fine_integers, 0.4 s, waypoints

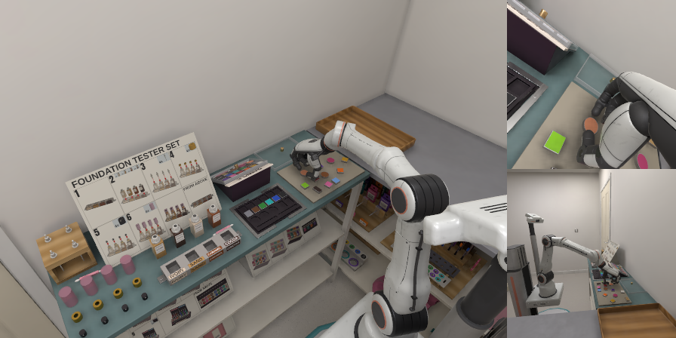R 641 -205 14, 0 0 -100, 100 -2 0, 18, tips 24 39 155, 24 94 156, 8 62 105, -14 57 94, -30 55 84. Base. Camera -45 585 930, 60 -46 -66, -61 -79 0
64057,-20546,1413,-22382,-22026,53,1764,2441,3912,15458,2412,9427,15641,844,6186,10496,-1382,5679,9372,-3043,5547,8420,0,0,0

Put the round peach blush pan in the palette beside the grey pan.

64057,-20534,1317,-22390,-22019,40,1171,2441,4412,15458,2512,8927,15641,879,6197,10481,-1385,5677,9374,-2971,5512,8367,-8,-1,-4
